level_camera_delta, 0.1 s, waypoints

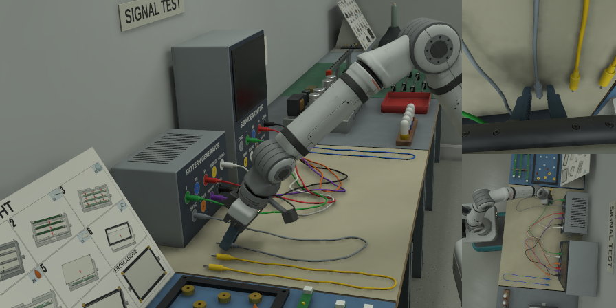R -48 615 1199, -46 86 21, -41 0 -91, 23. Camera 631, -2 33 94, 100 7 0

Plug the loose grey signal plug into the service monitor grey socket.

R500502500501499501477
